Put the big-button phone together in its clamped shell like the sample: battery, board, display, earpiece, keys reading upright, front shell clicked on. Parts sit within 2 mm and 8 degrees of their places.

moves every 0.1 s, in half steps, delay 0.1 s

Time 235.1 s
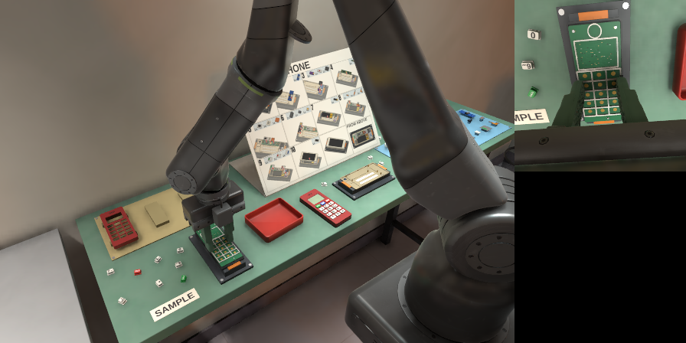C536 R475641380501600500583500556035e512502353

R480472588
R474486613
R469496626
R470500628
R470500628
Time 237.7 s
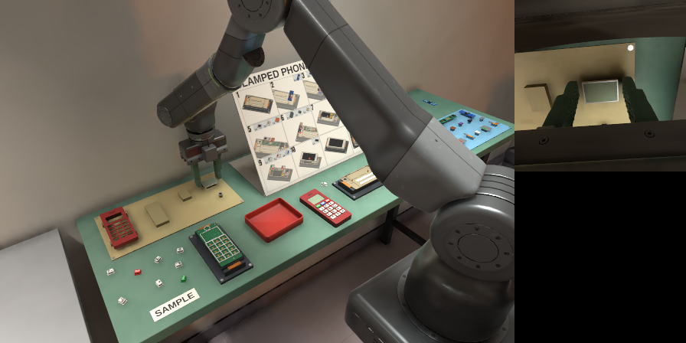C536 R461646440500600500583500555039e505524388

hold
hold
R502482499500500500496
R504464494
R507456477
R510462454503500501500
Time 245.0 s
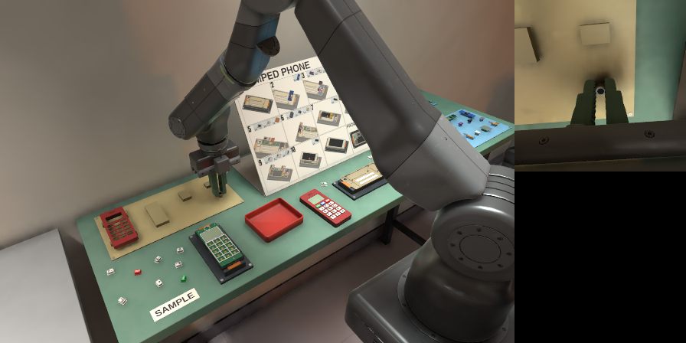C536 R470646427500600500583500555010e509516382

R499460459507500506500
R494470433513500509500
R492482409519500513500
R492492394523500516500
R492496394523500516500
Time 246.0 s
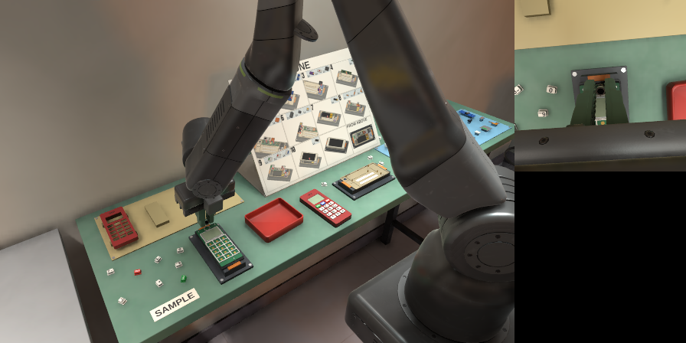C536 R466639392486597522583500555010e512503355

hold
hold
hold
R501502502
R501504502
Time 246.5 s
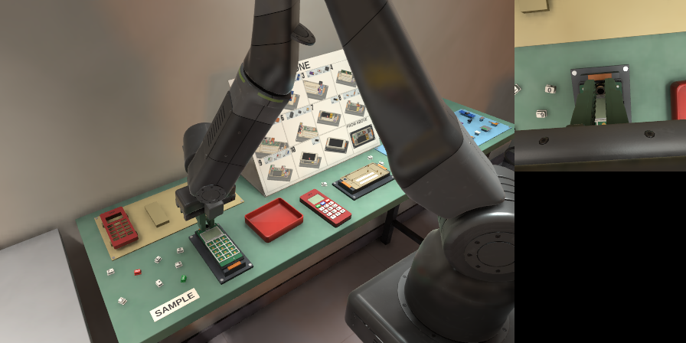C536 R466641392486597521583500555010e511504355

R502502499
R504500498
R504500498493500494500
R504500498487500491507
R502500499490500493500
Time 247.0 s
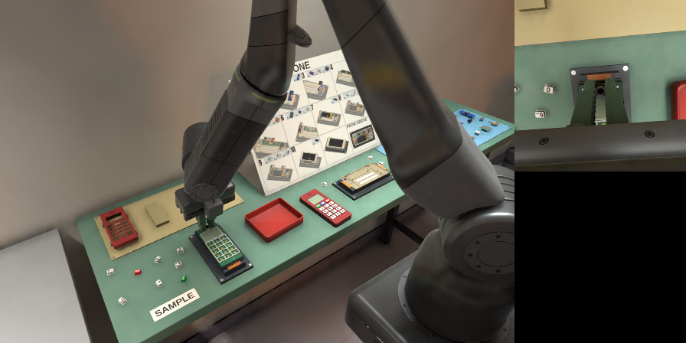C536 R466642392488598518583500555010e510504355

hold
hold
hold
hold
R502486495
R498472486497494499505
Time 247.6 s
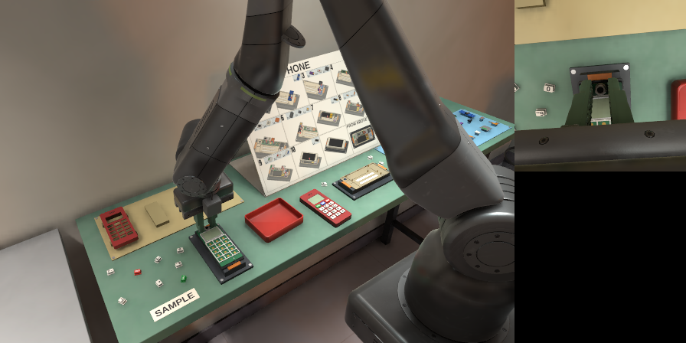C536 R466642392490598516583500555017e510504356

R490472458494472496500
R482482431492448493500
R477492414491428489500
R478498407492416486500
R479508411493414485500
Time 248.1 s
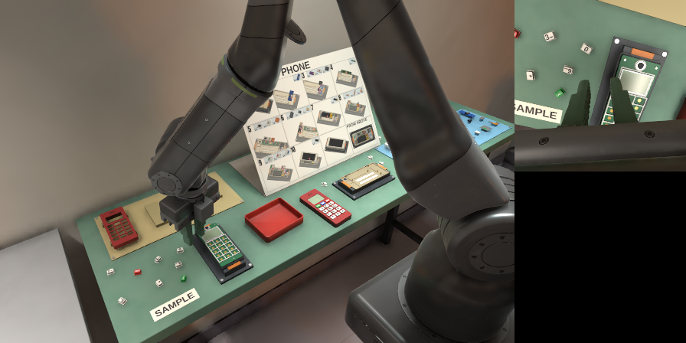C536 R462637377492600506553499585022e512502350

R483516422493426485500
R489526452495452489500
R497530479498476496500
R502520495
R502506499500498500500
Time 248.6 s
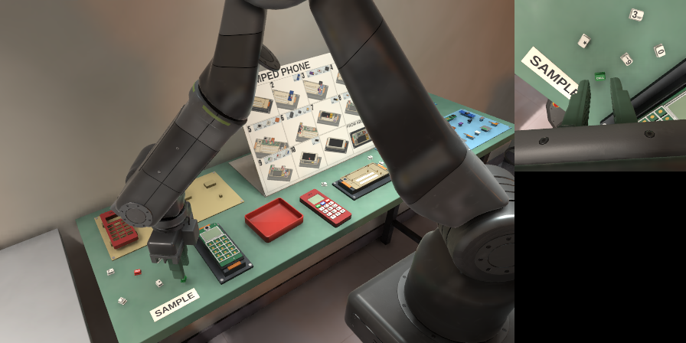C536 R458643363500600500508500600022e505506343

hold
hold
R503508501
R503516501500498500500
R500520500
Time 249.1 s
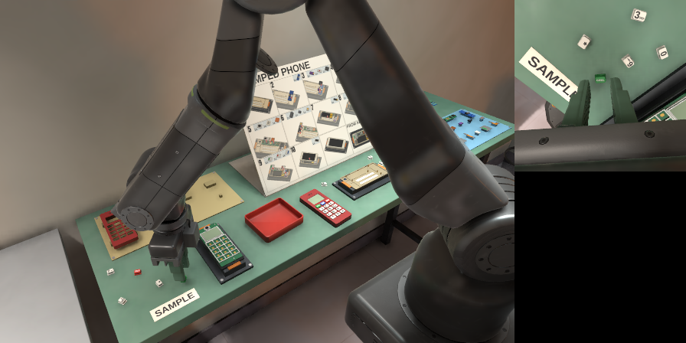C536 R458644363500600500508500600022e504507343

R500518500
R502514499
R503508501
hold
hold
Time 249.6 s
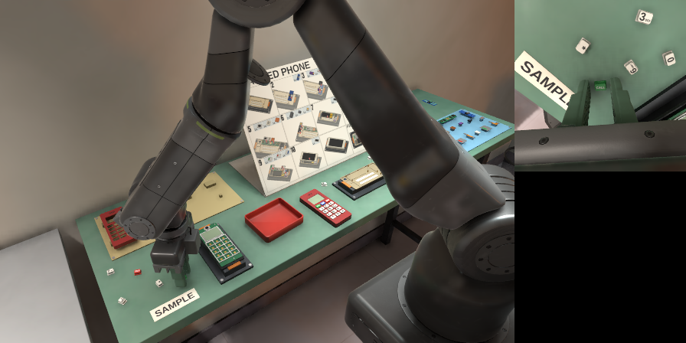C536 R458648363500600500507500600022e501510343

R502498499498500501488
hold
hold
hold
hold
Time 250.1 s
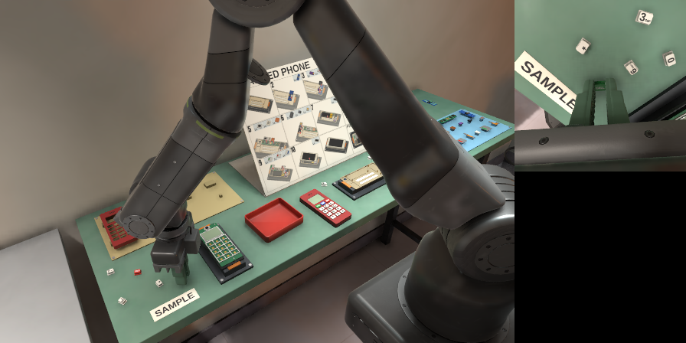C536 R458648363500600500507500600011e501510343

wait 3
R503480501500502500500
R503462503500510500500
R513450514501536502500
R522450530502564499500
R534464546500586500500
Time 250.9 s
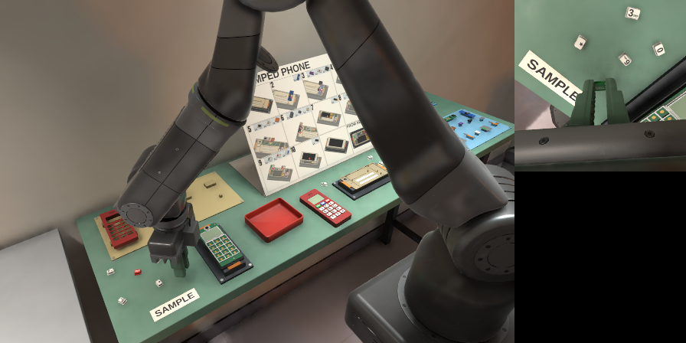C536 R459642364500600500519500598011e506506344

R541482556500594500500
R544498559500584500500
R540508554500564500500
R526514534500536500500
R514518516
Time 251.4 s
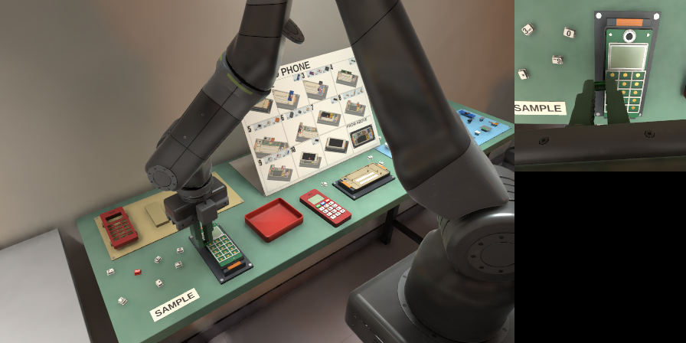C536 R469638378500600500580500560011e512502352

hold
hold
hold
R502500499500500500506
hold
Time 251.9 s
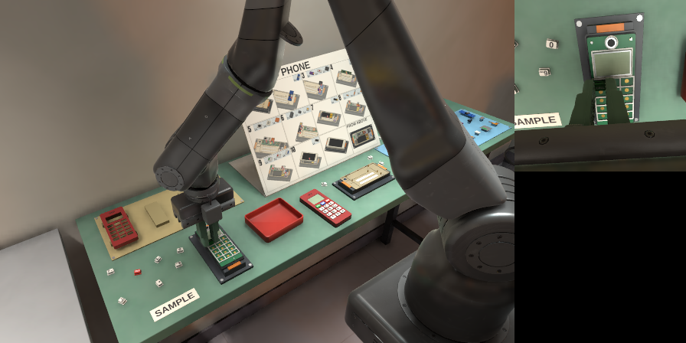C536 R470640380500600500583500556011e511503353

hold
hold
hold
hold
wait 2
R497488499500500500504
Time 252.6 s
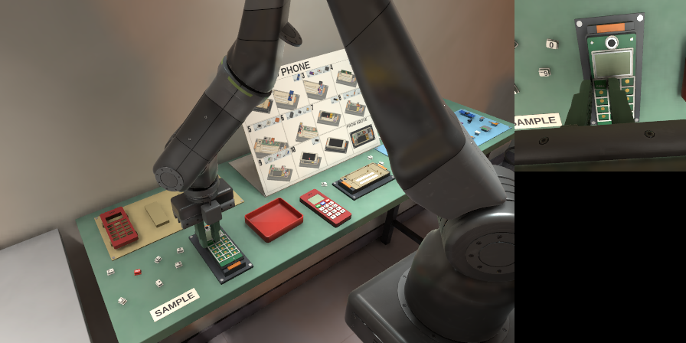C536 R470641380500600500583500556017e511503353

R488478499500498500500
R466478493501486502500
R440486490501470502500
R416496485500452500500
R404502482500440500500
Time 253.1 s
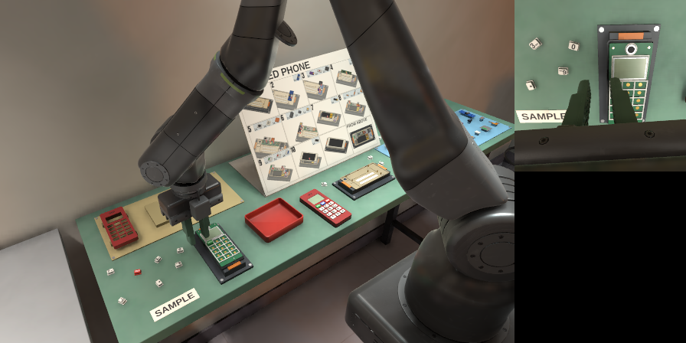C536 R462637378500600500577500564021e510503352

R412510485500444500500
R433516488500456500500
R462524493500472500500
R485526496501486502500
R499518498
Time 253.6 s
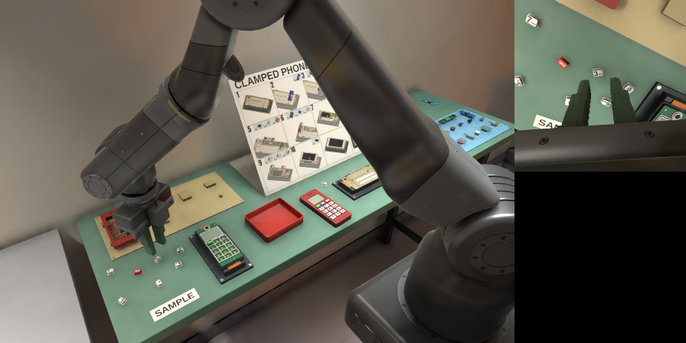C536 R442641375501600500542499591021e499513350

hold
hold
hold
R503508501
R503516501500498500500
R502520499
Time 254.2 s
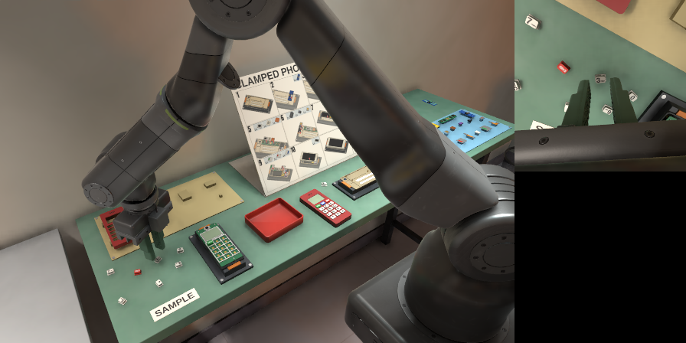C536 R442644375500600501541500591021e497515350

R502518499
R502514499
hold
R502502499
R503500501498500501488
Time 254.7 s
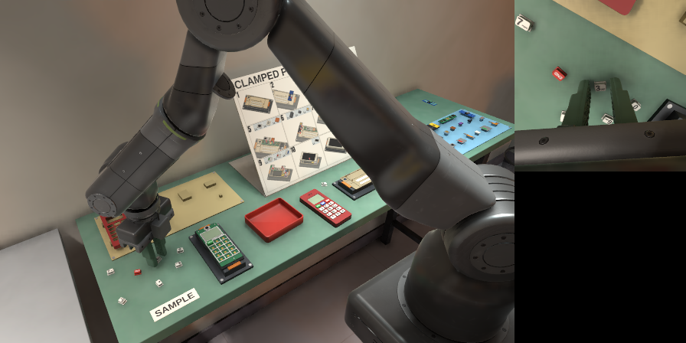C536 R442648375500600500540499592021e495517350

hold
R502496499
hold
hold
hold
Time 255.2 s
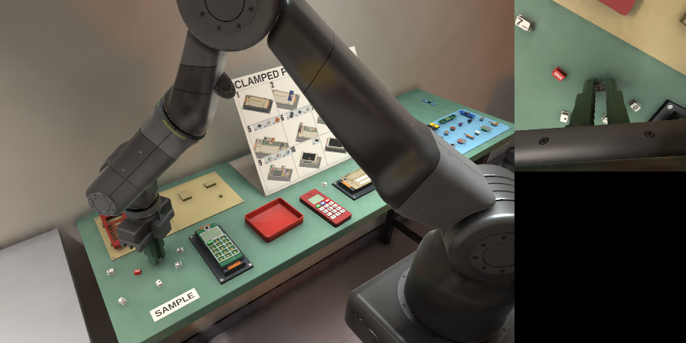C536 R442648375500600500540500592011e495517351

R503482501
R507462501500502500500
R521452502500510500500
R537454505500518500500
R564464511500532500500
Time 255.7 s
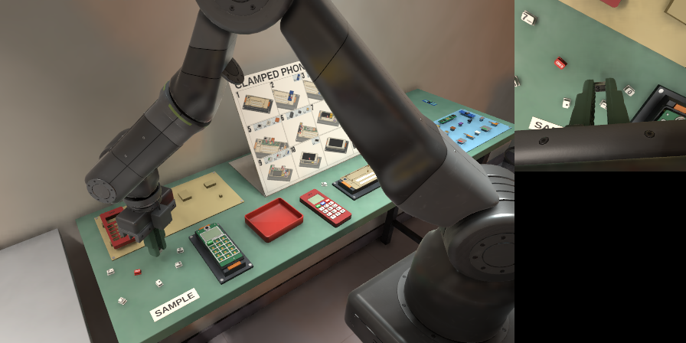C536 R445641376500600500544500590011e499513350

R589476517500546500500
R608488520500556500500
R615496521502558499500
R603504519502544499500
R581510514500526500500
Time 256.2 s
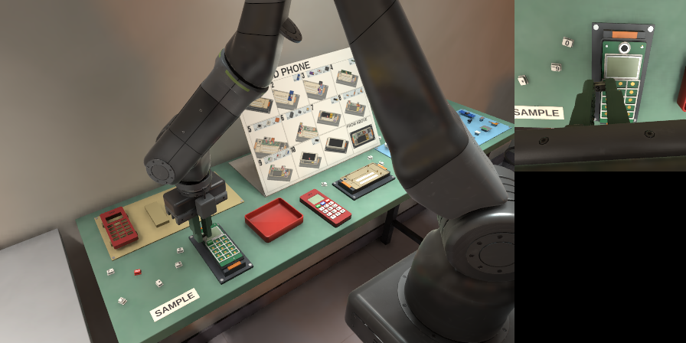C536 R470637380500600500579500562011e512502352

R547516507
R520516504
R505510502
hold
hold
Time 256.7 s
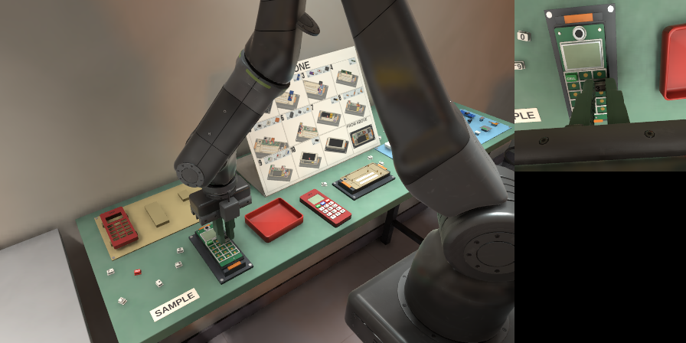C536 R478640381500600500583500556011e514501355

R502500499500500500506
hold
hold
hold
hold
hold
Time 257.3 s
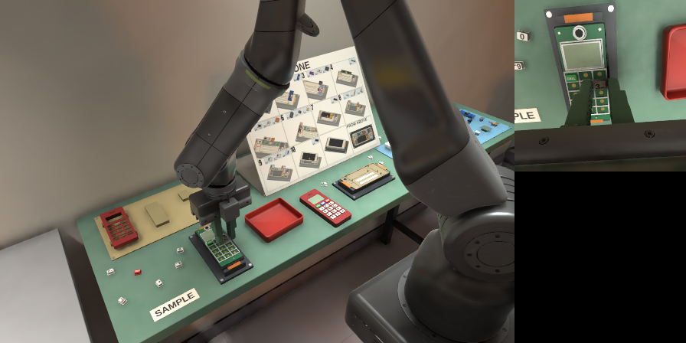C536 R478641381500600500583500556017e514501354

R496486495
R485476487
R457478469500496500500
R430488451500490500500
R410496435500484500500
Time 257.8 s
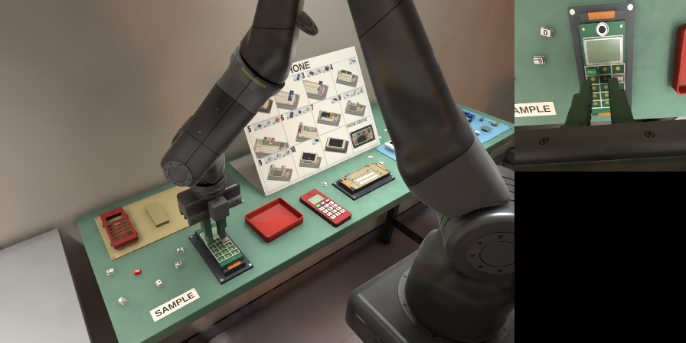C536 R471637377500600500582500558017e515500352

R403500430500480500500
R407508434500482500500
R423516445498484501500
R454526466
R481530487499496503500
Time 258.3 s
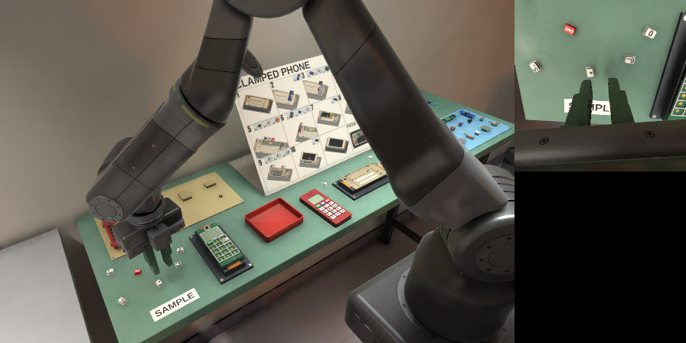C536 R448639361501600500572500570017e503508342

R497520497
hold
R502498499500500500500
hold
hold
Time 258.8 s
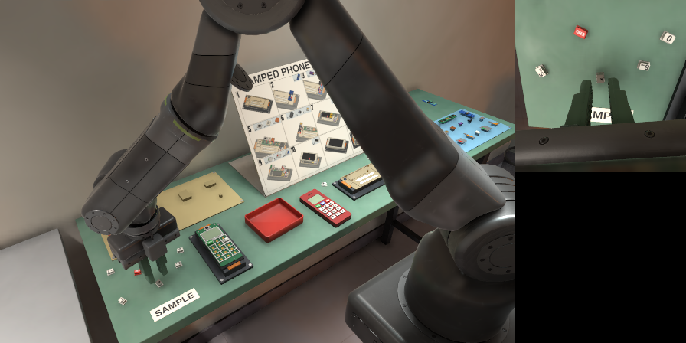C536 R446643360500600500571500570017e500511341

R503508501
R503518501500498500500
R503522501
R500518500
R502512499
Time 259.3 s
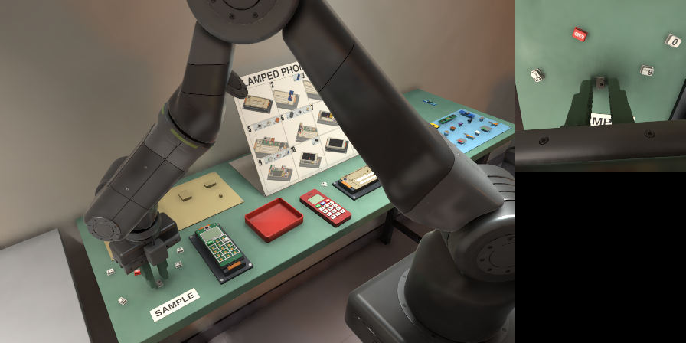C536 R446647360500600500571500571017e498513341

R503506501
R503502501
hold
R502500499500500500491
hold
R502498499
hold
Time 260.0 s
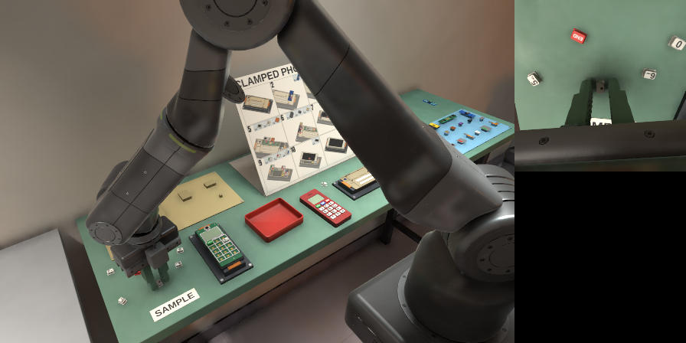C536 R446648360500600500571500571017e496514342

hold
hold
hold
hold
R503498501501500502497
hold
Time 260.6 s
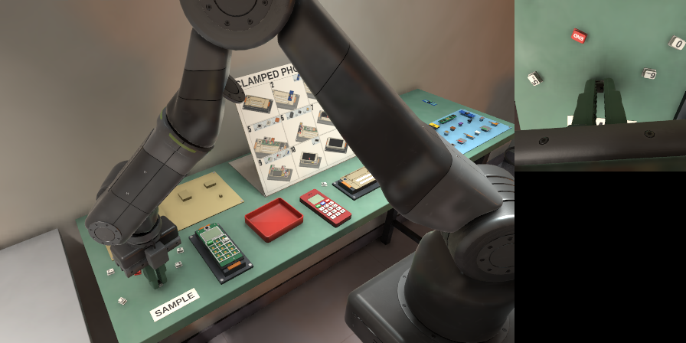C536 R446648360500600500571500571008e496514342

R502498499500500500500
hold
hold
R503478501500498500500
R507458501500490500500
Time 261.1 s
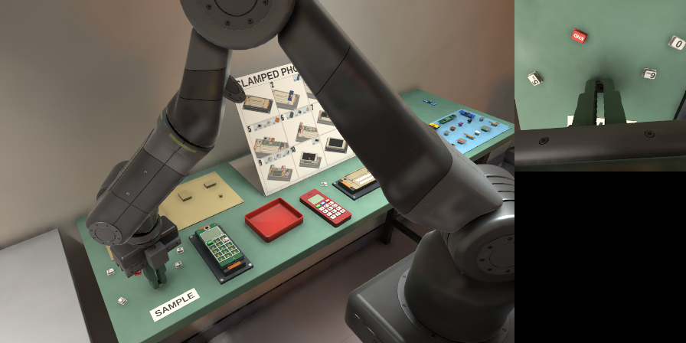C536 R446648360500600500571500571007e497514341

R525450506500464500500
R543454513500434500500
R559466519500412500500
R571480521500398500500
R576492523500392500500
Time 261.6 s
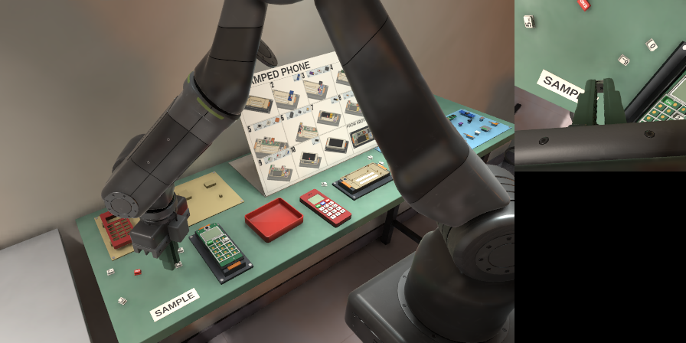C536 R456637363500600500525500597007e506505343

R577498525500394500500
R577502525500408500500
R573506522500428500500
R550514515502458499500
R523520507
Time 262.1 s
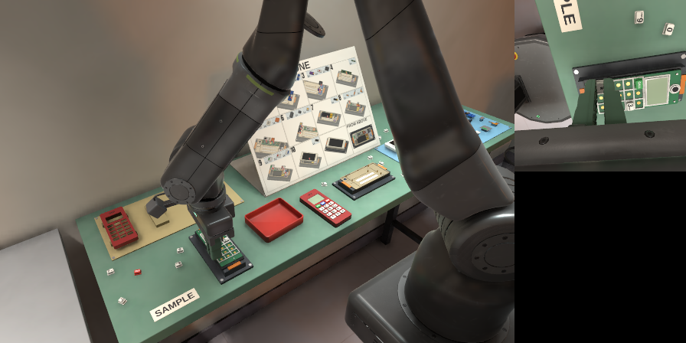C536 R475638369500600500447500585007e515499346

R507514501
hold
hold
hold
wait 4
R501500502498500501507
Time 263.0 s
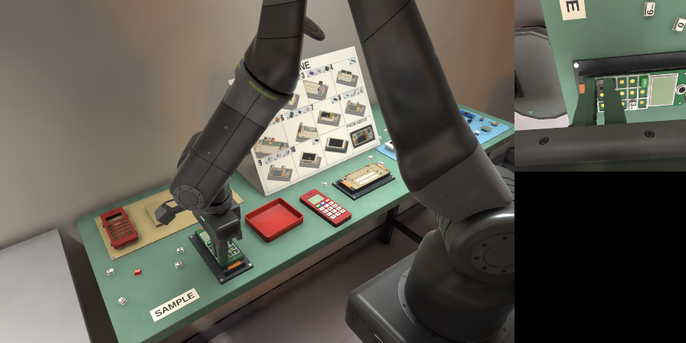C536 R477641369500600501445500583007e514500347

hold
R503498501500500500500
hold
R502498499
hold
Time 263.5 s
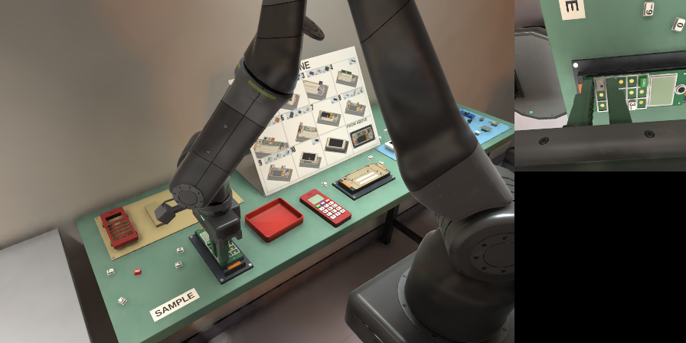C536 R477640369500600500445500583014e514500347

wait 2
R496488500500500500504
R483476501
R451478504500504500500
R422490507500508500500
R407506509500508500500
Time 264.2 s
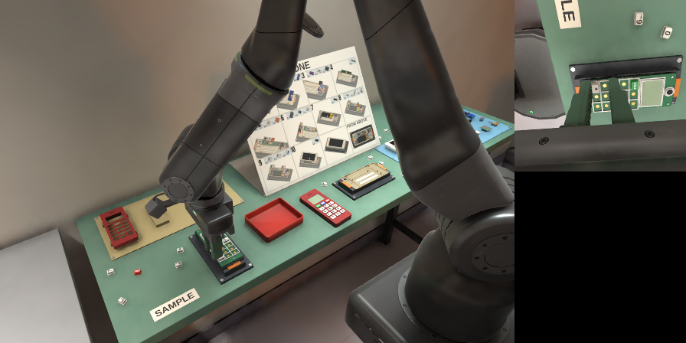C536 R472637370500600500445500584018e514500347

R414516508500508500500
R445526505
R477530502
R496520500499502503500
hold
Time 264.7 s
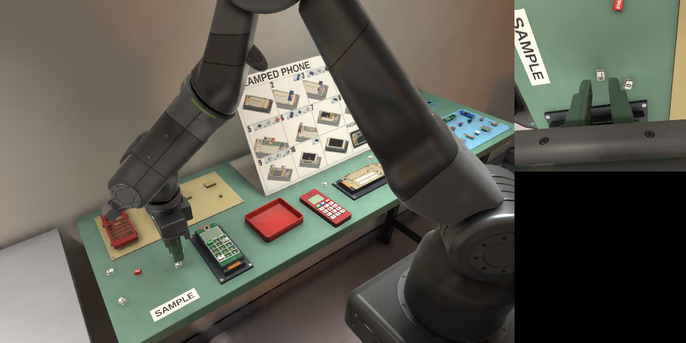C536 R454642372501600500450500587018e503509348

hold
hold
R503508501
R503516501
R502520499
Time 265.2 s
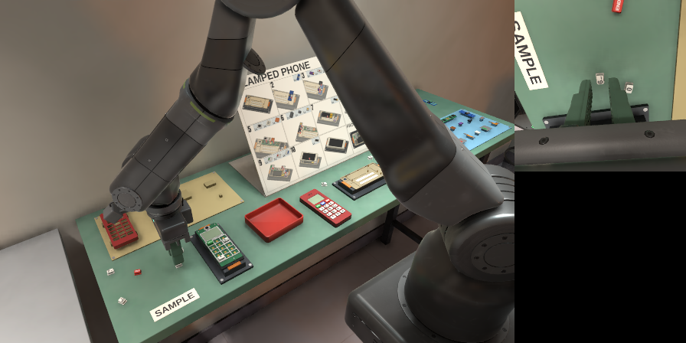C536 R454644372500600500451500587018e502510348

R502518499
R502514499
R503508501
hold
hold
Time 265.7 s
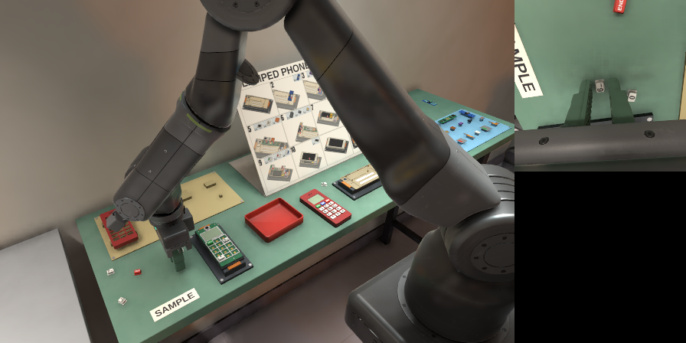C536 R454648372500600500451500587018e499512349

R502498499500500500490
hold
hold
hold
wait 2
R504480498501506502500
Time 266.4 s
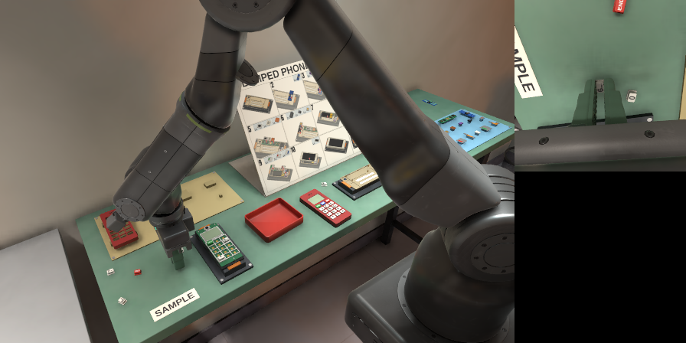C536 R454648372500600500451500587008e499512349

R506460499501518502500
R512454503500552500500
R519462507499584498500
R523472507500600500500
R527482506500604500500
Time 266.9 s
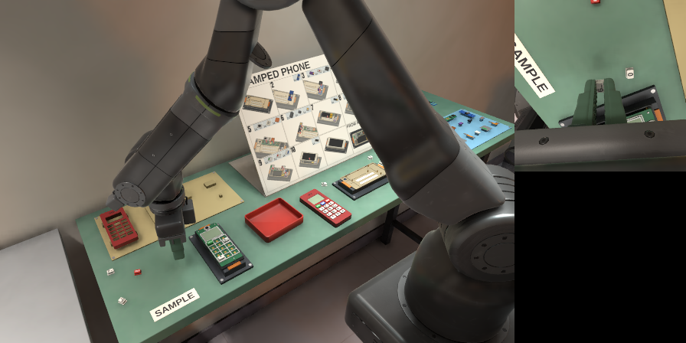C536 R456640372500600500485500599008e505507348

R529488507500604500500
R529490507500604500500
R530492508500606500500
R528494509500606500500
R530498508500604500500
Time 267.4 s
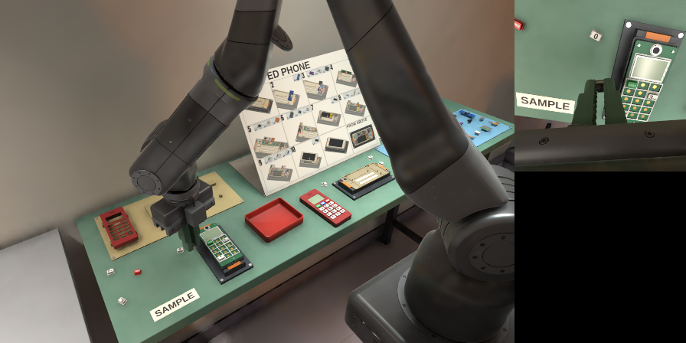C536 R463637374500600500573500569008e510503349

R530498508500604500500
R530498508500604500500
R529498507500604500500
R532500508500604500500
R533500509500604500500
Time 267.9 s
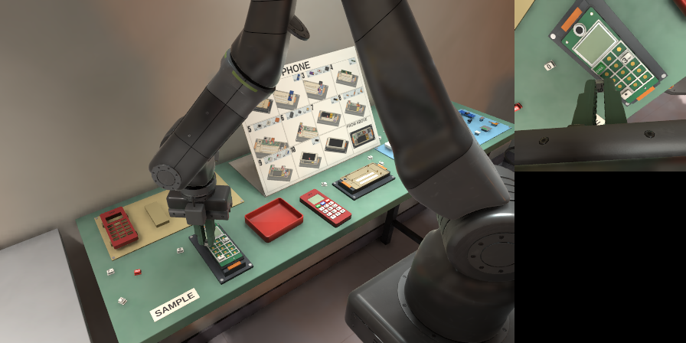C536 R470637376500600500598500479008e514501350

R538502511500596500500
R542506512501582502500
R535514509500548500500
R518518505500516500500
R505514502
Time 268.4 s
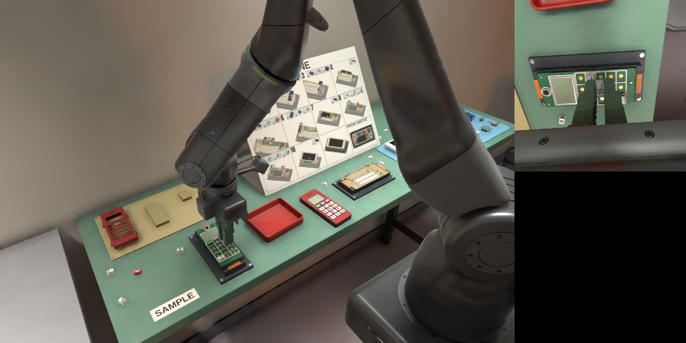C536 R479639379500600500556500417008e516499353

hold
R502498499500500500500
hold
R502498499500500500506
hold
hold
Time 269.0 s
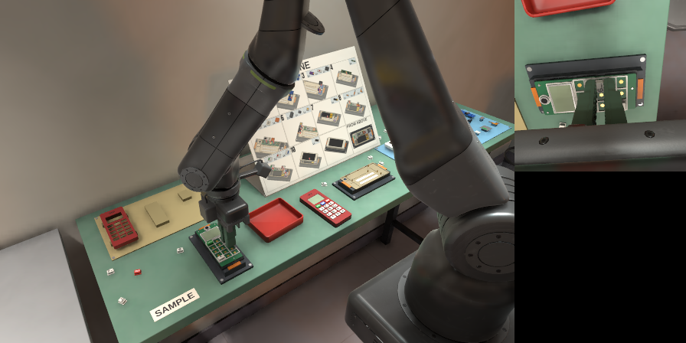C536 R480641379500600500555500417008e515500353

hold
hold
hold
R494486501500500500504
R477476504500504500500
R441480505501516502500
